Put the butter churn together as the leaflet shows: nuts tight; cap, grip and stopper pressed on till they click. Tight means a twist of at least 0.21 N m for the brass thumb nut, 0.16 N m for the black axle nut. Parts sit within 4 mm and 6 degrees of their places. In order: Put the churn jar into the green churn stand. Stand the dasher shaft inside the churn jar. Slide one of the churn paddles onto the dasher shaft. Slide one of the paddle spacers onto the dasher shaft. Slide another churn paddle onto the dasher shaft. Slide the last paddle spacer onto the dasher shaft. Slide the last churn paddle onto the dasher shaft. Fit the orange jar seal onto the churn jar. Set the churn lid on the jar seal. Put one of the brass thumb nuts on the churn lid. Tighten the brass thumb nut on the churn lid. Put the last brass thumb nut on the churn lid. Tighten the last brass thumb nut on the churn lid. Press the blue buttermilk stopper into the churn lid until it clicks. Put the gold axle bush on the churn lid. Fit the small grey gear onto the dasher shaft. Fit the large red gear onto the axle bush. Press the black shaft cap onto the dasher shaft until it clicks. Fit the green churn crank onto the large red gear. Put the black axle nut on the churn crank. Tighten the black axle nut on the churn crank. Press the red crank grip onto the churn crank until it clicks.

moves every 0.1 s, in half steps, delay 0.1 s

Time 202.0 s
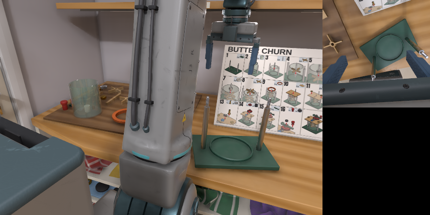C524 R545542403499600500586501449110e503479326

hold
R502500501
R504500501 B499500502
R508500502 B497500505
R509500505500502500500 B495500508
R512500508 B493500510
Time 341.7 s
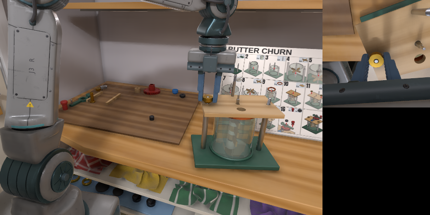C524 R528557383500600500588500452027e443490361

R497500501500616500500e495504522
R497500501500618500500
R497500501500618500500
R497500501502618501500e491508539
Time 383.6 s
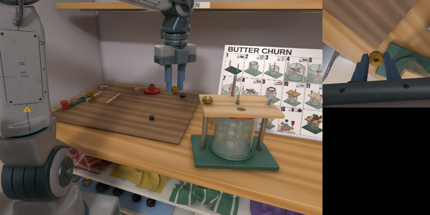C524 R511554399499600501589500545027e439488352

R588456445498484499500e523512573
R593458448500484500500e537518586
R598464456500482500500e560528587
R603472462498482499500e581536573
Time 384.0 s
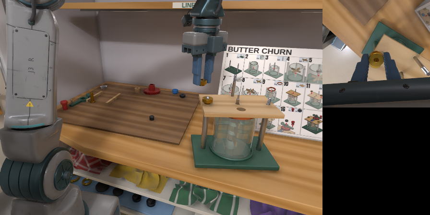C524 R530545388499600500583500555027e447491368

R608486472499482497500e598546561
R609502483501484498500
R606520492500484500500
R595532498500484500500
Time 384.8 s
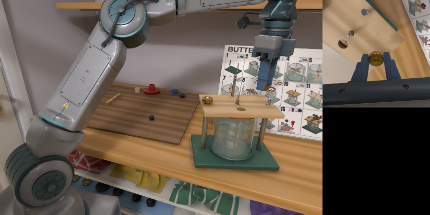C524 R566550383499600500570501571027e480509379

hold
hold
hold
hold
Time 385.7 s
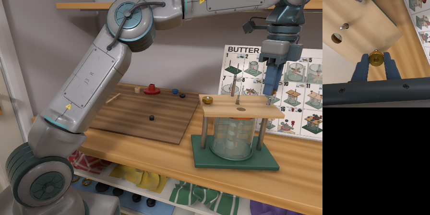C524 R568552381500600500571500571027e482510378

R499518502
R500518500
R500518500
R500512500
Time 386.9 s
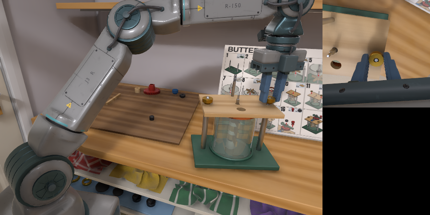C524 R568557381500600500600500497027e481513384

R499500502501616498500
R499500502500616500500e506518521
R499500502500614500500
R499500502501614498500e507522523
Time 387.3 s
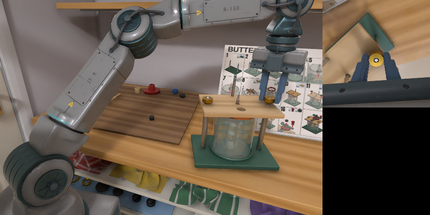C524 R568557381500600500566500425026e483516389

R499500502501616498500
R499500502501616498500
R497500501500616500500e508520520
R499500504500614500500
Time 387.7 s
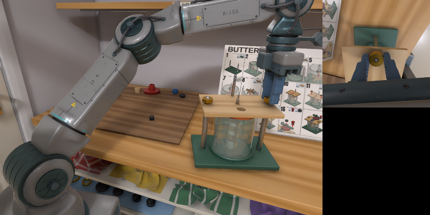C524 R568557381500600500490500401026e484521393

R499500504500614500500
R499498504501614498500
R499498504501616498500e501506504
R499498504501616498500e497496497
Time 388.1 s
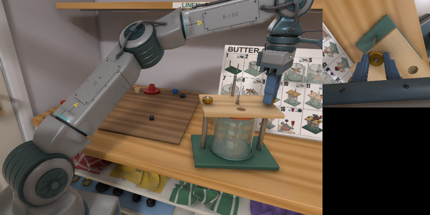C524 R568557381500600499420499439026e485524395

R499498502503616499500
R500498500503616499500e499496497
R498498499501616498500
R498498499501614498500e497496497
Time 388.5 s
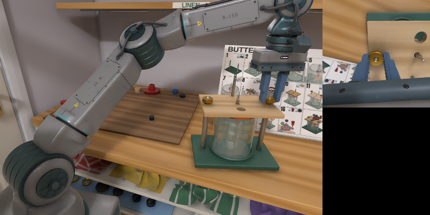C524 R568557381500600500402500517025e485523395

R497498501501616498500
R497498501501616498500e496496499
R496498501501616498500
R496498501500600500514
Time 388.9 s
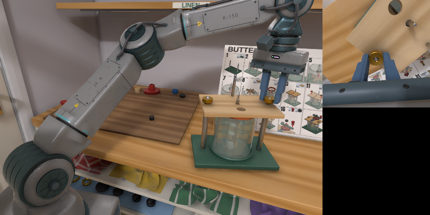C524 R569557381500600500446500584025e485523395

R496498501500524500508
R498500499500440500500
R501500498499392502500
R501500498499382502500e495482484
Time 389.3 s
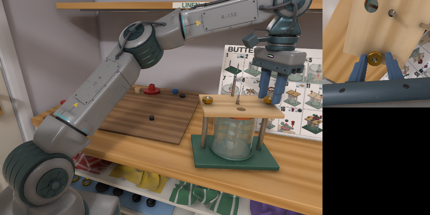C524 R568557381500600500437500578033e484521394

R501500498500382500500
R500500500500382500500
R500500500499382502500
R500500500499384502500e495484482
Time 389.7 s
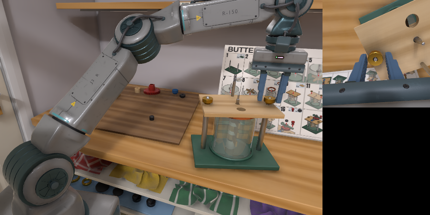C524 R568557381500600500401500515033e483517390

R500500500500384500500
R500498500500382500500
R500498500499382502500
R500500500499382502500e496486480
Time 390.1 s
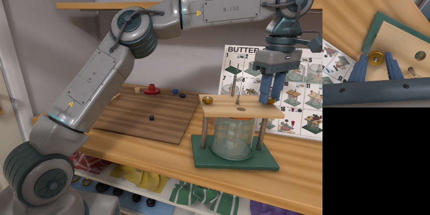C524 R568557381500600500422500437033e482513385

R500500500500384500500
R500500500500384500500
R501500498500382500500
R500500500499382502500e498490480
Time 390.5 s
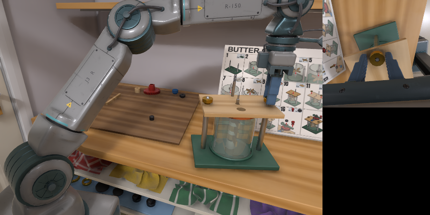C524 R568557381500600500494500400033e481510381

R500500500499382502500
R500500500499384502500
R501500498500384500500
R498498499500382500500
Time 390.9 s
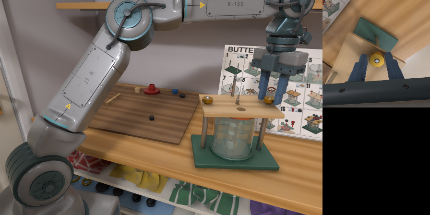C524 R568557381500600500570500429033e481508376

R500500500500382500500e499494485
R500500500500384500500
R499500502499384502500
R500500500497382501500
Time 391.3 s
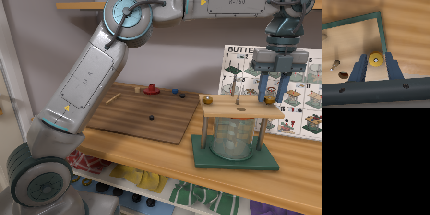C524 R568557381500600500600500504033e481507372

R501500498500382500500
R500500500500382500500
R500498500500384500500
R499500502499390502500
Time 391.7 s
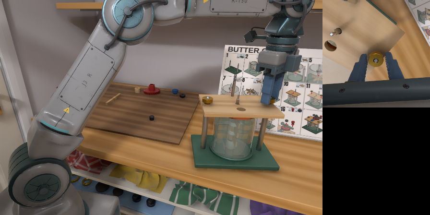C524 R568557381500600500556500583033e481505368

R500500500500428500500
hold
R500500500500496500500
R500500500
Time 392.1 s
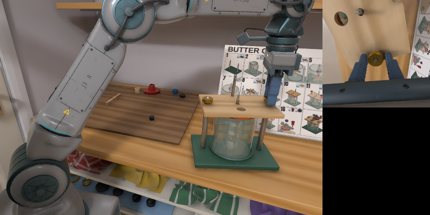C524 R568557381500600500527500596033e481505366

hold
R500500500500508500482
R500500500500546500500
R500500500501590498500e496504520
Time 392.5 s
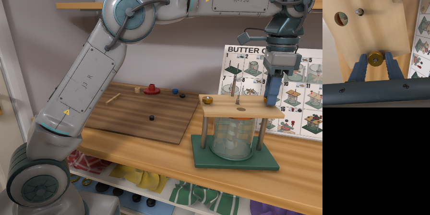C524 R568557381500600500531500595026e482505367

R499500502501612498500
R499500502501618498500
R499500502501618498500
R499500502501618498500
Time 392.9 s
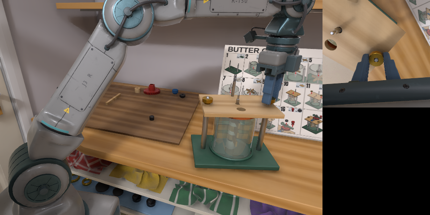C524 R568557381500600500589500545025e481506371

R499500502501616498500
R499500502501616498500e498508525
R501500503501618498500
R501500503501618498500
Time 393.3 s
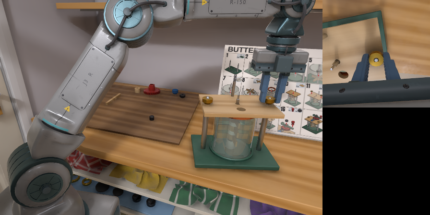C524 R568557381499600500593501464025e481508375

R501500503501618496500
R501500503499618496500
R501498503499618497500
R501498503501616498500e501514528
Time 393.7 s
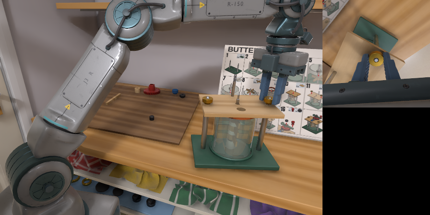C524 R568557381500600500535500406025e481510379

R501498503501616498500
R501498503501618498500
R499498502499618497500
R499498502499618497500
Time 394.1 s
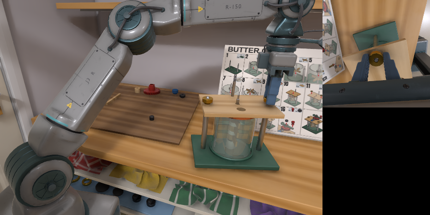C524 R568557381499600500455500411025e482513384

R499498502501616498500e505518525
R499498502501616498500
R499498502501618498500
R499498502501618498500
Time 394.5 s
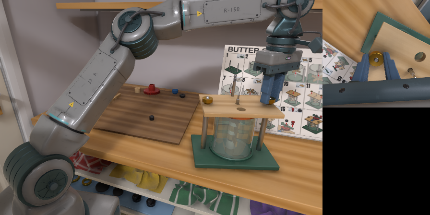C524 R568557381499600500401499484025e483517389

R499498502501618498500
R499496502501618498500e505522523
R499496502501616498500
R497496501499616497500
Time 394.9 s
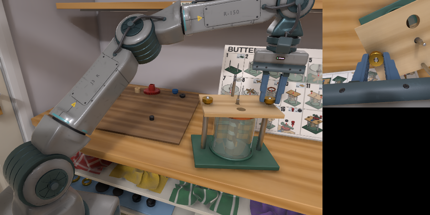C524 R568557381499600500422499562025e485521393

R497496501499618497500
R497496501499602497514e505520516
R497496503501524498508
R500498500500440500500
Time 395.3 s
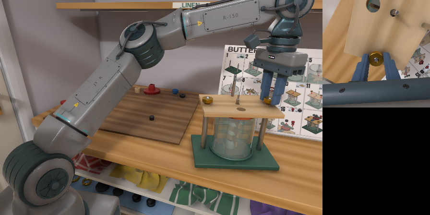C524 R568557381500600500469500595039e485524395

R501500496500394500500
R501500498500384500500e492482485
R497500501500382500500
R500500500497382501500
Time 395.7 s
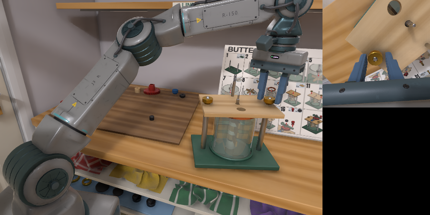C524 R568557381500600501416500555033e483520392

R501500498497382501500
R500500500499382502500e495482482
R500500500501382503500
R501500498500384500500
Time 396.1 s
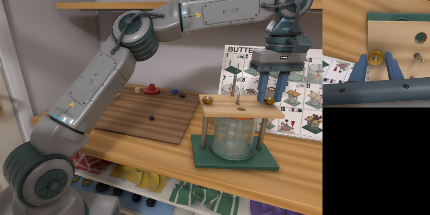C524 R568557381499600500407499464033e482516388

R501500498500384500500
R500500500500382500500e496486480
R500500500499382502500
R500500500499382502500
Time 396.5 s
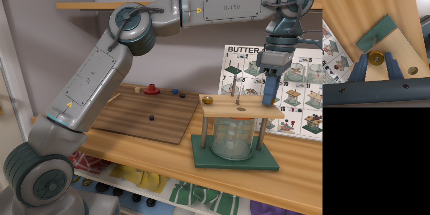C524 R568557381500600500454500411033e481512383

R500498500499384502500
R501500498500384500500
R500500500500382500500e497488484
R498498499500382500500
